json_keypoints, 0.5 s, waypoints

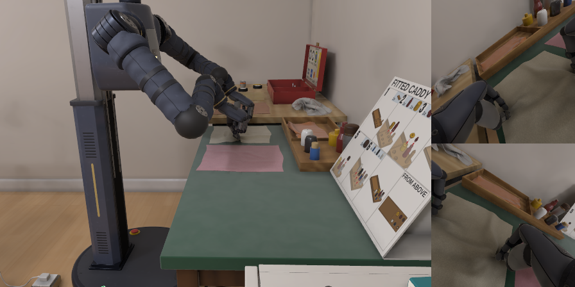R 401 18 768, 1 12 -99, 100 -9 0, 0, tips 10 48 119, 20 33 118, 6 45 63, -10 43 56, -22 41 51. L 419 200 768, -1 -12 -99, -100 9 0, 0, tips 16 -36 124, 17 -49 124, 7 -45 63, -10 -43 56, -22 -42 51. Base. Camera 453 -1313 1150, -10 95 -29, 100 9 -3
{"right": {"points": [399.7, 4.3, 887.4, 391.1, 19.4, 768.2, 411.0, 17.5, 768.2], "thumb": [9.9, 48.4, 119.2], "index": [19.9, 33.2, 117.7], "middle": [6.3, 44.8, 62.7], "ring": [-10.1, 43.1, 55.9], "little": [-21.8, 41.4, 51.0]}, "left": {"points": [419.8, 214.4, 887.0, 408.9, 200.9, 767.8, 428.8, 199.1, 767.9], "thumb": [15.6, -36.1, 123.8], "index": [17.3, -49.5, 123.9], "middle": [6.8, -44.7, 62.8], "ring": [-10.0, -43.4, 55.7], "little": [-21.7, -41.7, 51.0]}, "base": [0.0, 0.0, 0.000]}

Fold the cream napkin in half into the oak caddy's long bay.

{"right": {"points": [399.6, 4.4, 889.1, 391.1, 19.4, 769.9, 411.0, 17.5, 769.9], "thumb": [17.9, 63.4, 113.2], "index": [22.9, 22.2, 110.7], "middle": [6.3, 44.7, 62.4], "ring": [-10.4, 42.8, 56.0], "little": [-21.4, 41.4, 51.0]}, "left": {"points": [420.1, 214.6, 888.5, 409.3, 201.2, 769.3, 429.2, 199.4, 769.4], "thumb": [18.6, -62.4, 112.4], "index": [21.5, -27.2, 111.7], "middle": [6.8, -44.5, 62.9], "ring": [-10.1, -43.7, 55.5], "little": [-21.0, -40.8, 51.7]}}
